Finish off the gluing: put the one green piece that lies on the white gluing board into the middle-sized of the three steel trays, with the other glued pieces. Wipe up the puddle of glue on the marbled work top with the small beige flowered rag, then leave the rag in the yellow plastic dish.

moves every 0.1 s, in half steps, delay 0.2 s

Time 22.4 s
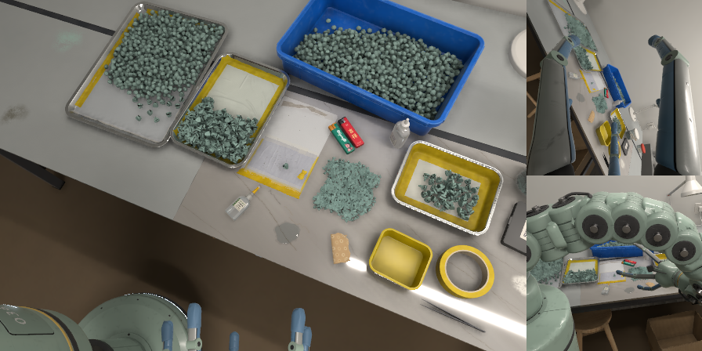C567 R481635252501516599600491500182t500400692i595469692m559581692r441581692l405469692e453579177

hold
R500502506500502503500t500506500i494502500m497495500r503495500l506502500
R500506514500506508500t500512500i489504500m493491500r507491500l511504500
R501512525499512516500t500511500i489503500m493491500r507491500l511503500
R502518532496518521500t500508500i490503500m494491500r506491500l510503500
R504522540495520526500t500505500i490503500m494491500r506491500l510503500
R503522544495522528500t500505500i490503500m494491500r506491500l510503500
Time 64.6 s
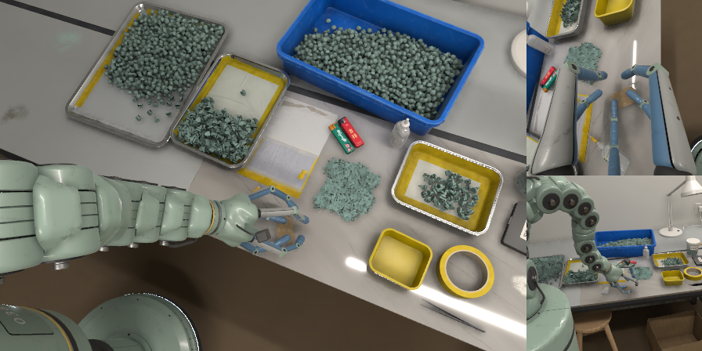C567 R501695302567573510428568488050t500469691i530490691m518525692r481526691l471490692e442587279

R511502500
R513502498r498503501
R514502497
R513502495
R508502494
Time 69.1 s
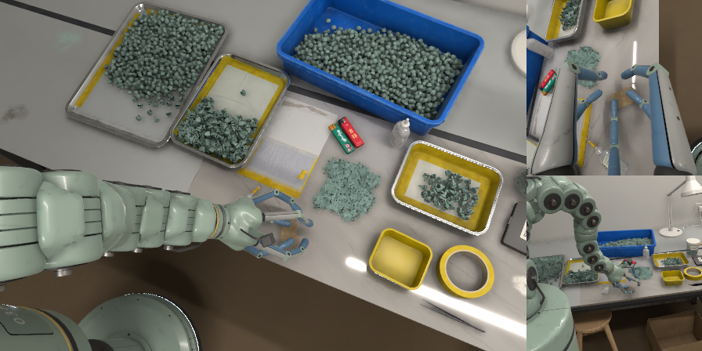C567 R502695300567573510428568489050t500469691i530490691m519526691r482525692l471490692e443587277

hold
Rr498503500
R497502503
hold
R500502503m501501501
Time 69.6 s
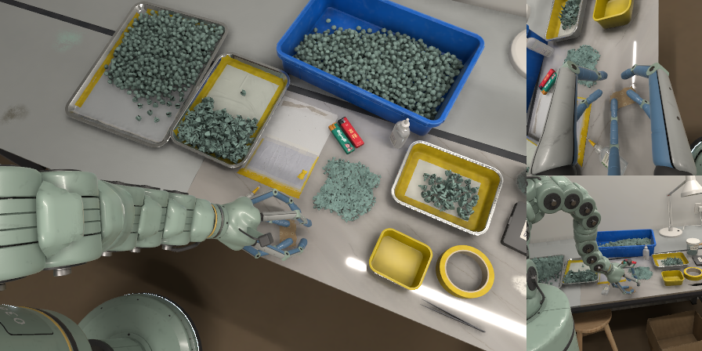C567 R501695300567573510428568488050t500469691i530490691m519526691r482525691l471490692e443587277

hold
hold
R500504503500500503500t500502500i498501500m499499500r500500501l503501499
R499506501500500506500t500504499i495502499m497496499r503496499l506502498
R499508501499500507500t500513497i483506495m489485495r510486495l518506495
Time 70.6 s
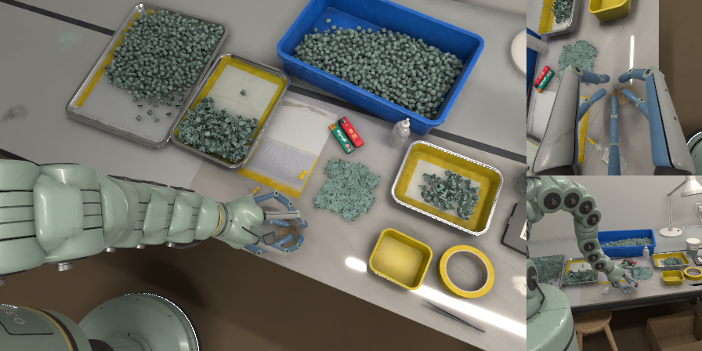C567 R500696300562578510423563488031t500477691i521493691m512517691r488517691l479493691e444585278

R500506497499500507500t500505500i495502500m498497501r502498501l505501500
R500506497499500507500t500505500i495502500m498497501r502498501
R500506500499500507500t500505500i495502500m498497500r502497501l504501500
R499506501499500507500t500505500i495502500m498497500r502497501l505501500
R499506499t500505500i495502500m498497501r502497501
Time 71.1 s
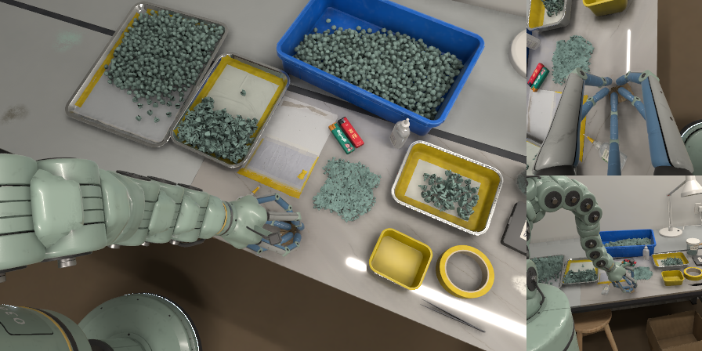C567 R500698300557582509419558487015t500485691i514496692m507510691r492511691l485495691e445584279

R499506499499500504500t500505500i495502500m498497501r502497501l505501500
R499506499499500504500t500505500i495502500m497496500r503496500l505501500
R499504499t500505500i495502500m497495500r503495500l505502500
R499500499t500505500i494502500m496495500r504495500l505502500
R499494499t500506499i493502499m496494499r504494499l506502499
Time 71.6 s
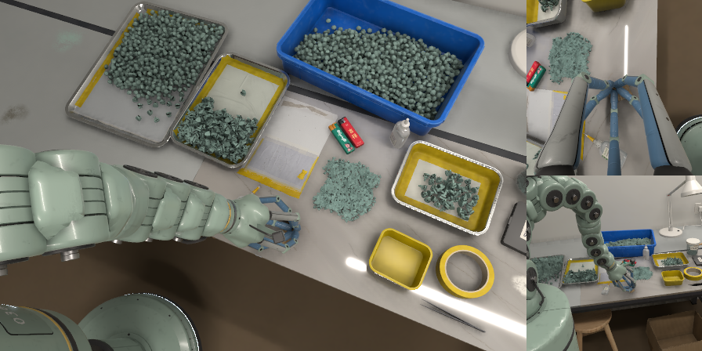C567 R499698300554584508418555487006t500491692i508497693m506508692r494508692l491497692e446582279

R499488499501502499500t500507499i491503498m495493498r505493498l507502499
R499480501501504496500t500508499m494492498r506492498l508502499
R499466501501506490500t500509498
R500456500501508484500t500508497i491503496m495493496r505493496l508503496
R499454501501508484500t500516493i479507491m488483491r512483491l519506491e486480503
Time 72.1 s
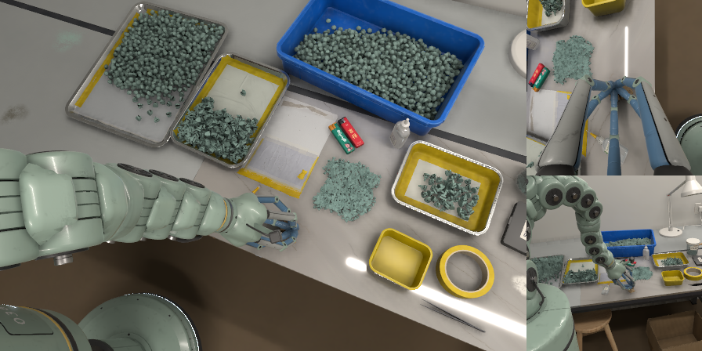C567 R499693300557582507419558490002t500493694i507498694m505506695r496506694l492498694e445579278

R497464503501506487500t500525488i466511482m480472482r520473483l532510483
R500480500500504492500t500534482i455515472m473463473r527463473l543514474
Rt500503498i496501497m498497498r502497498l504501498
Ri498501498
Rr502498498l503501499
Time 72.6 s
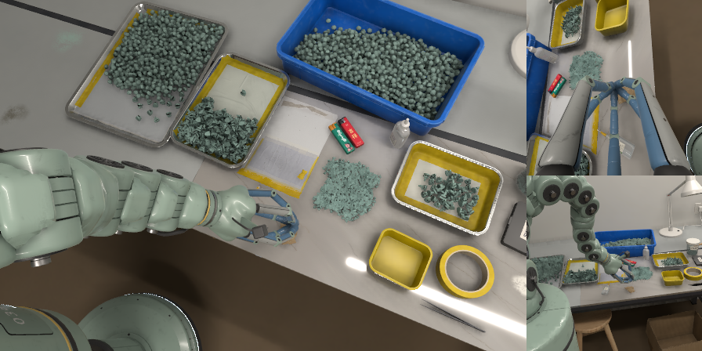C567 R499685300565576505425565494001t500494693i507498694m504506694r496505694l493498693e442576278

Rt500507497i492503496m495493496r505493496l508503497
Ri490503496m494492496r506492496l510503496
Rt500508497m494491496r506492496
Rt500507497i491503496m494492496
hold
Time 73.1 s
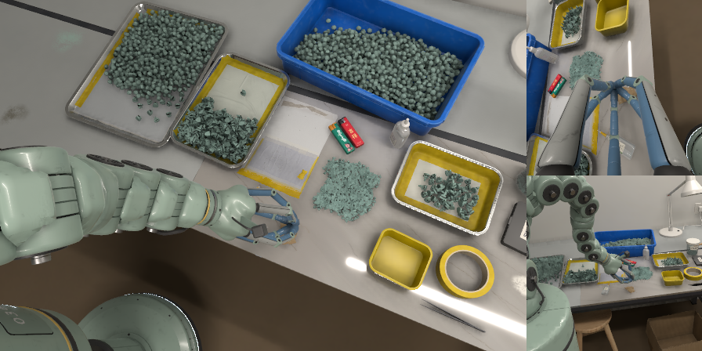C567 R499685300565576505425565494001t500494693i507498693m504506693r496506693l492498693e442576278

hold
Rt500507497r506492496
Rt500507497
Rt500507496m494492495
hold
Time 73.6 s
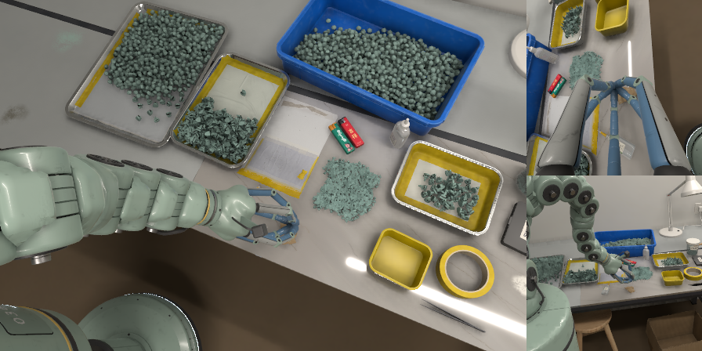C567 R499685300565576505425565494001t500494693i507498693m504506693r496506693l492498693e442576278

Rt500506497i493502496m495493496r505493496l508503496
Rt500496499i503499498m501501498r499502498l498499498
Rt500482499i517494499m510514499r490514499l483495499
Rt500475499i524492500m514520499r485520499l476492499
hold
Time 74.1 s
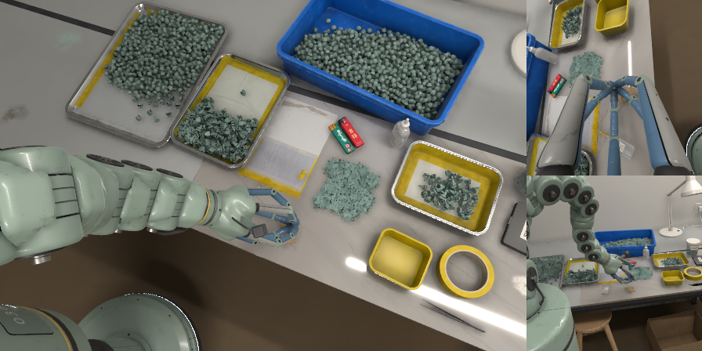C567 R499685300565576505425565494012t500487691i512496692m507510691r493510691l488496692e442576278

Ri509497500l491497500
hold
hold
Rt500501501i499500500l501500500
Rm500499500r500499500
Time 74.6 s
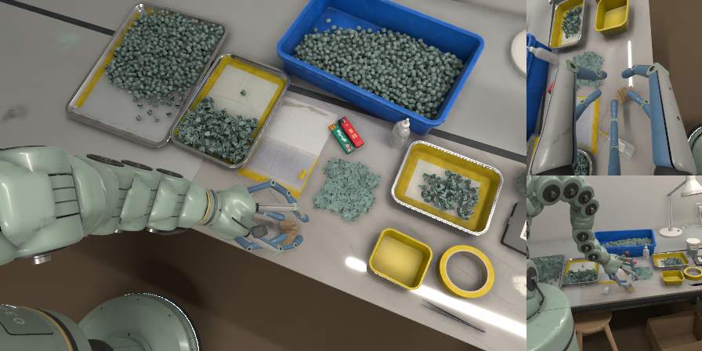C567 R499685300565576505425565494053t500467691i531490692m519526691r481526691l469490692e442576278

Rt500501500
hold
hold
R506516500499494504500i499500499l501500499
R513532501499490507500
